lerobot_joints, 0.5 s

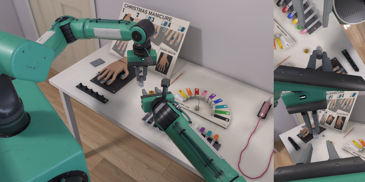R joints 76 37 -83 123 40 -30 42, 528 72 170, 39 87 -31, 91 -41 0, 40. L joints 93 39 -78 106 96 -103 -55, 550 158 175, -1 1 -100, -84 54 1, 16. Torso joints 474. Base. Camera 63 -448 793, 45 59 -67, 79 -61 0
{"right_j1.pos": 76.2, "right_j2.pos": 36.9, "right_j3.pos": -82.9, "right_j4.pos": 123.5, "right_j5.pos": 39.8, "right_j6.pos": -30.1, "right_j7.pos": 42.4, "right_grip.pos": 37, "left_j1.pos": 93.0, "left_j2.pos": 38.7, "left_j3.pos": -78.4, "left_j4.pos": 105.9, "left_j5.pos": 96.1, "left_j6.pos": -102.6, "left_j7.pos": -54.7, "left_grip.pos": 15, "t1.pos": 473.8, "forward.pos": 0.0, "left.pos": 0.0, "turn_left.pos": 0.0}

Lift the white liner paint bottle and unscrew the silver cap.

{"right_j1.pos": 76.0, "right_j2.pos": 35.0, "right_j3.pos": -82.7, "right_j4.pos": 122.0, "right_j5.pos": 39.1, "right_j6.pos": -30.5, "right_j7.pos": 42.6, "right_grip.pos": 37, "left_j1.pos": 95.9, "left_j2.pos": 33.8, "left_j3.pos": -80.4, "left_j4.pos": 103.3, "left_j5.pos": 97.8, "left_j6.pos": -101.8, "left_j7.pos": -81.0, "left_grip.pos": 10, "t1.pos": 472.3, "forward.pos": 0.0, "left.pos": 0.0, "turn_left.pos": 0.0}
